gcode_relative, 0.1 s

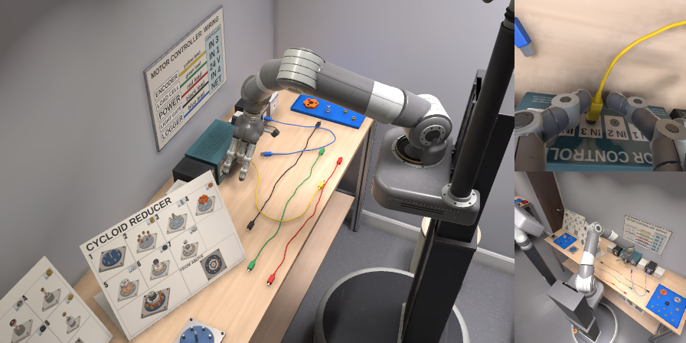R 626 -104 55, 16 6 -98, 1 100 7, 16, tips 0 -22 175, 30 106 172, 0 17 177, -30 100 174. Camera 126 1300 1346, 23 -70 -68, -96 -30 -1

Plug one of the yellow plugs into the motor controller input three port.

G91 G1 X-0.8 Y1.1 Z-0.9 A0.3 B-0.4 C-0.1 S10.8
M100 (thumb) 0.0 4.6 -1.9
M100 (middle) 0.0 -6.8 -2.0
M100 (ring) 0.0 -1.2 1.7
